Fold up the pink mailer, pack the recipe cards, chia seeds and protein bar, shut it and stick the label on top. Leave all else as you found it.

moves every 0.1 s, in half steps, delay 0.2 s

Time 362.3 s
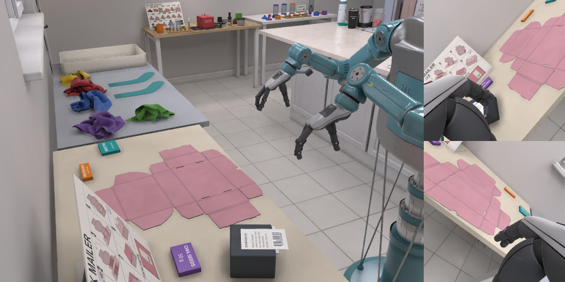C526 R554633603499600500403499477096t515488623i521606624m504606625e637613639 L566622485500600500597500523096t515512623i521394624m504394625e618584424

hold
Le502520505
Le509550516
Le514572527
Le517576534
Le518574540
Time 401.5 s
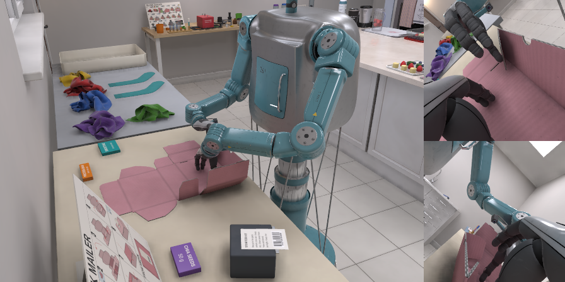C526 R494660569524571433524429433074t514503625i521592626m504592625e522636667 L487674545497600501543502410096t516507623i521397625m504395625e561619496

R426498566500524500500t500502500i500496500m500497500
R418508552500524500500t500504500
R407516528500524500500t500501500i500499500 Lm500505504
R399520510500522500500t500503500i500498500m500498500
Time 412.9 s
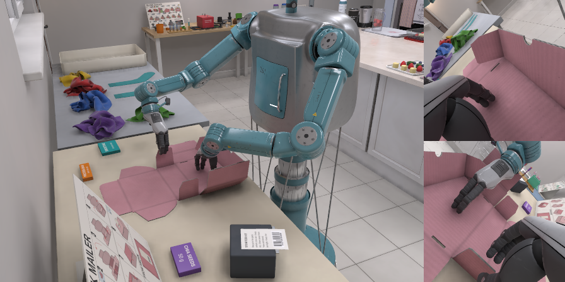C526 R445660568495600498543500410026t516527624i521567625m504568625e478611644 L487674545497600501543502410095t515507624i521397625m504396625e561619496

R497520499i500502500m500499500
R497508499t499495501
hold
Rt500501500i500498500m500498500
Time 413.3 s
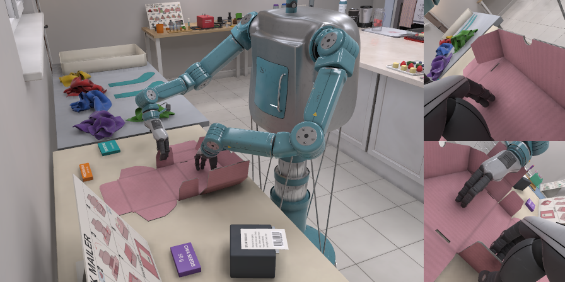C526 R445666568495600498543500410021t515530624i521565625m504566625e479612642 L487674545497600501543502410095t515507624i521397625m504396625e561619496

Rt500505500i500496500m500496500 Lt500499500
Ri500496500m500496500
Rt500504500i500496500m500496500
Rt500503500i500496500m500496500
Rt500503500i500496500m500496500
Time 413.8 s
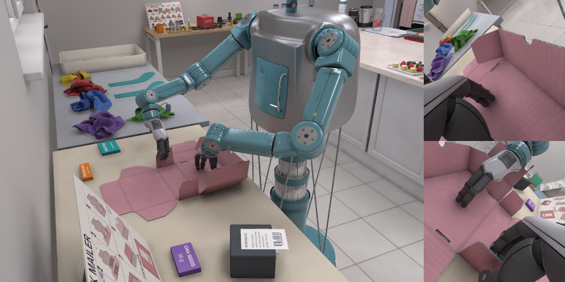C526 R445666568495600498543500410016t515532624i521563625m504563625e479612642 L487674545497600501543502410095t515507624i521397625m504396625e561619496

Rt500503500i500495500m500496500 Lm500505503
Rt500504500i500495500m500496500
Ri500495500m500496500
Rt500504500i500495500m500496500
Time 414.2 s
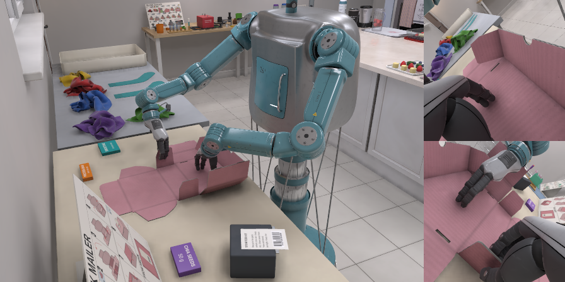C526 R445666568495600498543500410008t515535624i521558625m504558625e479612642 L487674545497600501543502410095t516506624i521397625m504396625e561619496

Rt500504500m500495500
Rt500504499i499497499m500499500
Rt501515494i499490495m500497497
Rt503525489i498484493m500494496
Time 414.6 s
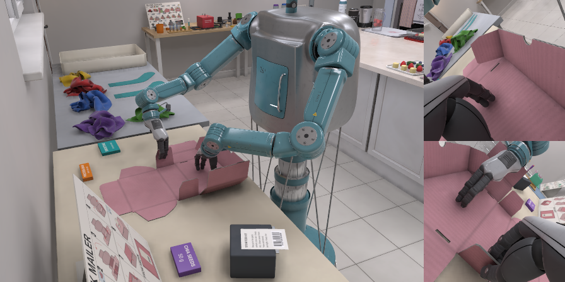C526 R445666568495600498543500410001t515538625i521554626m504554625e479612642 L487674545497600501543502410095t516506624i521397625m504396625e561619496

Rt503527487i498482491m500492495
Ri499481491m501491496
R498500501 Lt500499500
R513492505499500503500
